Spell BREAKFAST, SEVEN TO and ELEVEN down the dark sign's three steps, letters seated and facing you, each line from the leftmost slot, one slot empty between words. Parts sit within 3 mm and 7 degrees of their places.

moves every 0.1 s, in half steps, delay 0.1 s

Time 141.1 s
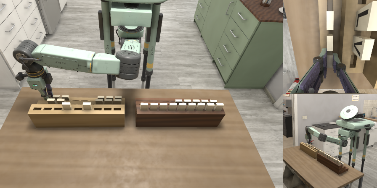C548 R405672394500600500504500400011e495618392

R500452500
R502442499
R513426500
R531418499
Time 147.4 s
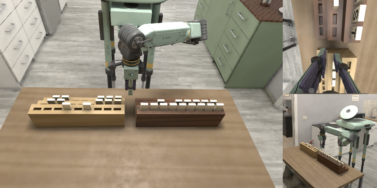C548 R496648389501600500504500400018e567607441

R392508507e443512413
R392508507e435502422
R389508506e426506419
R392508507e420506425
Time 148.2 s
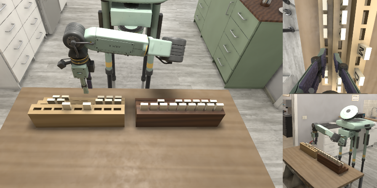C548 R449652392501600500504500400018e536610406

R391510505e403498464
R394516506e398522460
R407530505e411530467
R424540503
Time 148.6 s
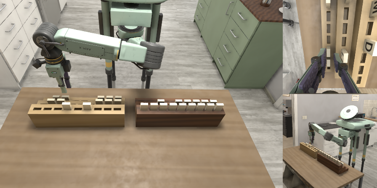C548 R426654394501600501504500400018e514611397

R455540502
R484534500
hold
R502506499
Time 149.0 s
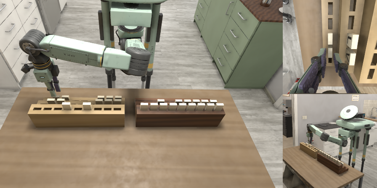C548 R415662394501600500504500400018e504615394

R502500499
hold
hold
R502524499
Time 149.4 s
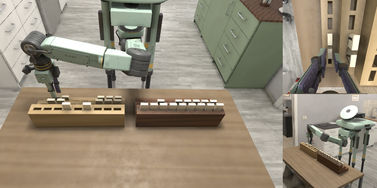C548 R415663394500600500504500400018e504615394

R502548499
R500548500
R501532502
R501516502
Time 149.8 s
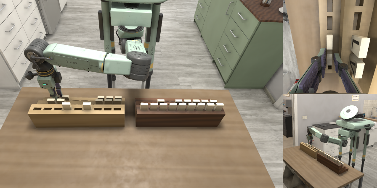C548 R415671394500600500504500400018e505618393

R500506500
hold
R500498500500500500482
hold
R500500500
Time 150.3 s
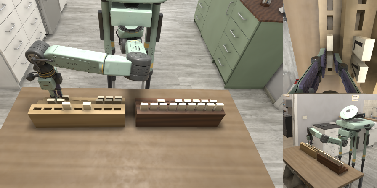C548 R415672394500600500504500400018e505619392

hold
hold
hold
R500498500
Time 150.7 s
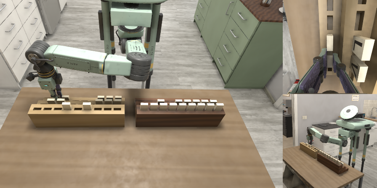C548 R415672394500600500504500400011e505619392

R500484500
R500464500
R500450500
R502442499
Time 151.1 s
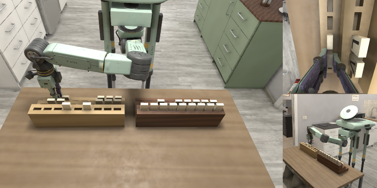C548 R415668394500600500504500400011e505618393

R515428499
R533416498
R566430496
R594458492
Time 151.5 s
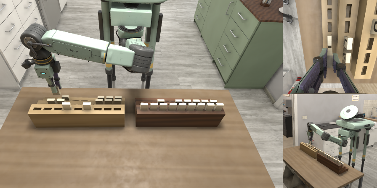C548 R419653394500600500504500400011e507611396

R611478490
R616488491
R616494491
R616496491e596530534
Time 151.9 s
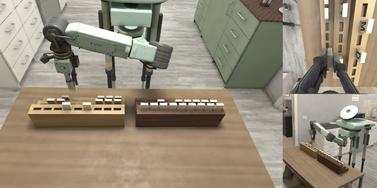C548 R440647392499600500504500400011e527611401

R618496490e594528542
R618496490e596506564
R619496492e593498575
R617496493e584490584
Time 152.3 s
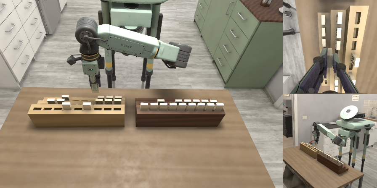C548 R465645390499600500504500400011e548615411

R613496491e575496582
R613496491e566492587
R614496492e558498585
R614496492e549494590
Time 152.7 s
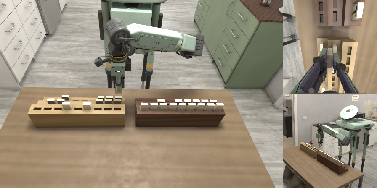C548 R490644389499600500504500400011e565614430

R616502491e543506579
R610512492e536506574
R592538493e529510566
R565560494e525524546
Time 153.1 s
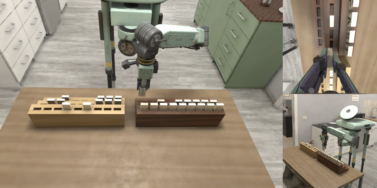C548 R514645387499600500504500400011e574615447

R534558495e519528522
R511542499
R501524502
hold
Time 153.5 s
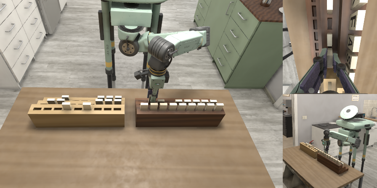C548 R523656386500600500504500400011e578620453

R500502500
hold
hold
R500504500
R500508500
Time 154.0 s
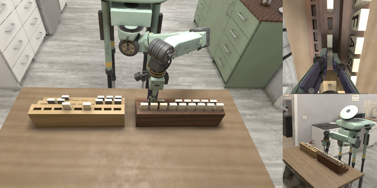C548 R523657386500600500504500400011e579621453

R500512500
R500512500
R500510500
R499510498
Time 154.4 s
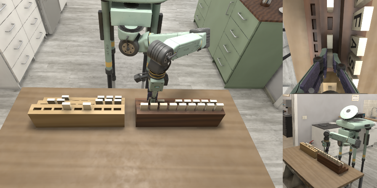C548 R523660386500600500504500400011e579622454

R500512500
R500512500
R500512500
R500510500
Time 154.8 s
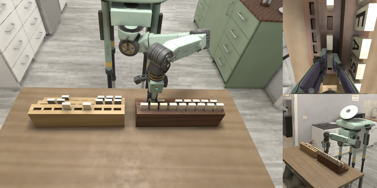C548 R523662386500600500504500400011e579623454

R500506500
hold
hold
R500502500500500500510
R500502500500500500507
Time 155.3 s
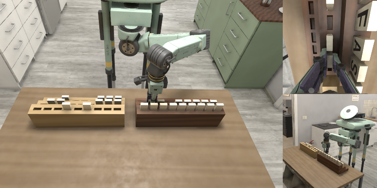C548 R523663386500600500504500400011e580624454

R500502500
hold
R500490500
R500470500
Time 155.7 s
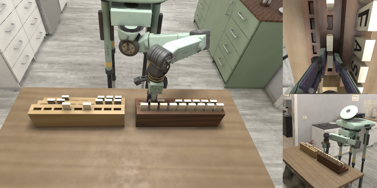C548 R523663386500600500504500400018e580624454

R489446501
R474426503
R447430504
R415456508
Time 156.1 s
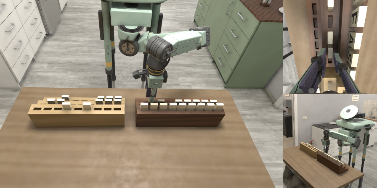C548 R521653387500600500504500400018e577618452

R395484507
R388502508
R387508509
R391510509e454492427
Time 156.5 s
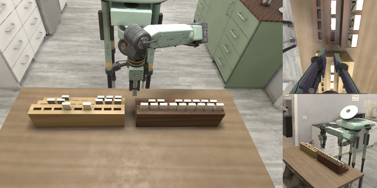C548 R500647388501600500504500400018e569609442

R389510510e449504419
R385512510e439514410
R387512509e431502419
R388510508e423506421
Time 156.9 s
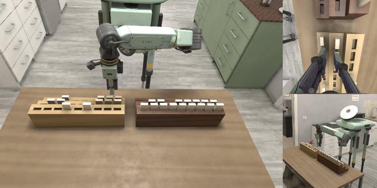C548 R476649390501600500504500400018e557608425

R388510508e418508424
R388510508e413506433
R391512509e407516434
R391512509e403514444
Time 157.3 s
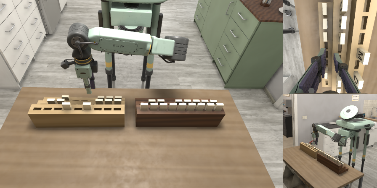C548 R452652392501600500504500400018e539609409

R391522509
R404534507
R430540506
R464542501
